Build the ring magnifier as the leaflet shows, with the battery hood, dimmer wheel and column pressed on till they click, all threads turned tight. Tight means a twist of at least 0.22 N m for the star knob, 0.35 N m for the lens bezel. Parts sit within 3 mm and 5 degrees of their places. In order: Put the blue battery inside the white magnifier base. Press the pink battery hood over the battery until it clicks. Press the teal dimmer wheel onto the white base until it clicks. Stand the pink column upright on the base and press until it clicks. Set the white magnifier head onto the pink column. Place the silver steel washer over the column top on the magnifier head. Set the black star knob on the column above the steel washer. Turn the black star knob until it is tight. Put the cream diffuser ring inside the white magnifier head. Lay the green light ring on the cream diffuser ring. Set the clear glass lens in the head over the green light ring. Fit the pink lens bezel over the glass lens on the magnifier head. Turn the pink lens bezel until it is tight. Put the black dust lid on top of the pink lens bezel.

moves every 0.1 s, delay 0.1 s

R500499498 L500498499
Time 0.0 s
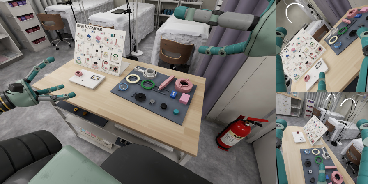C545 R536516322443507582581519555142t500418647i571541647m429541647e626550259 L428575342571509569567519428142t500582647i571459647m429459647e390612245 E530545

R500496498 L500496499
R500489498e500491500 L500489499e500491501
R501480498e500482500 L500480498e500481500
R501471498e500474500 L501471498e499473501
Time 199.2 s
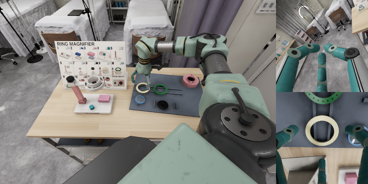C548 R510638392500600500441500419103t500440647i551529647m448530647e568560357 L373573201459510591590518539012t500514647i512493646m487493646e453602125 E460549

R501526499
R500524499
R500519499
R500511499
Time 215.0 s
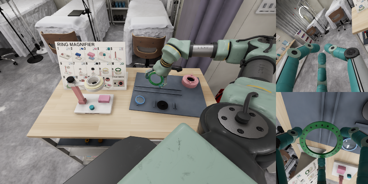C548 R524618384476590537448520417085t500448647i543524646m456524646e602553337 L372573201459510591590518539012t500514647i512493646m487493646e453602125 E460549

R444460479519487517500
R436460478511485513500
R431462478505484507500
R428466478501483504500e456499535
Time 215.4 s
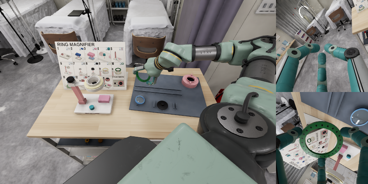C548 R500604377454577545460527413085t500448647i543524646m456524646e598553340 L372573201459510591590518539012t500514647i512493646m487493646e453602125 E460549

R427470478498483501500
R428473479493484494500
R430476480487486486500
R434480481483488478500
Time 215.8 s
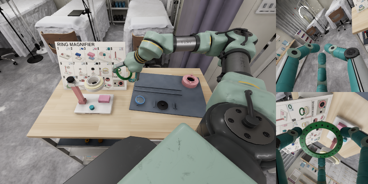C548 R479596371452582532476522406085t500448647i543524646m456524646e577551354 L372573201459510591590519539012t500514647i512493646m487493646e453602125 E460549

R440484482482489472500
R444487482483491470500
R446490483485492470500
R449495483488494474500
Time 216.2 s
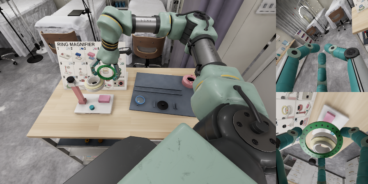C548 R460593365480598509492508401085t500448647i543524646m456524646e542540361 L373574201459510591590518539012t500514647i512493646m487493646e454602125 E460549

R454501485491494479500
R468510489495496487500
R482516494
R494514498500499498500
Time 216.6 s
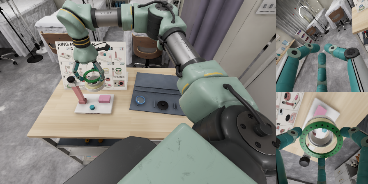C548 R448596360500600500498500400085t500448647i543524646m456524646e519537358 L373574201459510591590518539012t500514647i512493646m487493646e455602125 E460549

hold
hold
hold
hold
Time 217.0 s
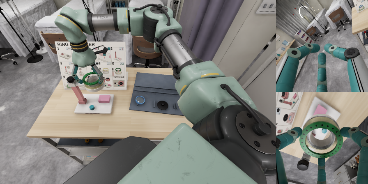C548 R447597360500600501498501400085t500448647i543524646m456524646e517538358 L373574201459510591590518539012t500514647i512493646m487493646e454602125 E460549

hold
hold
R503499500
hold
hold
